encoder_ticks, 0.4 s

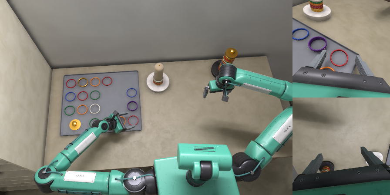R joints 121 52 -94 119 -63 98 -112, 451 -217 1071, 0 0 -100, 0 100 0, 110. L joints 77 81 -101 124 121 -27 122, 468 246 819, 28 -77 -58, -94 -34 0, 84. Torso joints 525. Base. Camera -56 220 2281, 41 -6 -91, -15 -99 0
3424,2634,975,3400,1326,3164,779,110,2922,2968,902,3457,3426,1736,3432,84,525,0,0,2048

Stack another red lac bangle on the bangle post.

3423,2635,974,3401,1324,3163,779,110,2933,2928,859,3443,3410,1776,3440,84,526,0,0,2048
